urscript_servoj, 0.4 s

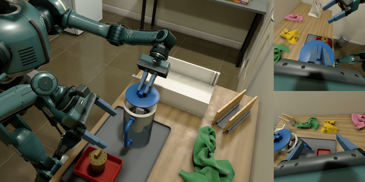R joints 101 69 -88 126 -122 65 57, 514 -249 290, 79 10 -61, 14 -99 1, 110. L joints 74 11 -46 59 102 -85 123, 562 -37 274, -14 -82 -56, -99 17 0, 15. Torso joints 395. Base. Camera 676 -640 819, -16 72 -67, 96 29 8
servoj([1.7667, 1.2064, -1.5423, 2.2077, -2.1301, 1.1389, 0.9927]) # right
rq_move(0) # right
servoj([1.2939, 0.1960, -0.8034, 1.0337, 1.7863, -1.4845, 2.1472]) # left
rq_move(220) # left
set_torso([0.395])
set_base([0.000, 0.000, 0.0000])

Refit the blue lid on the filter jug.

servoj([1.2237, 0.1852, -0.8169, 1.0422, 1.7567, -1.4365, 2.1065]) # left
rq_move(255) # left
set_base([0.000, 0.000, -0.0001])
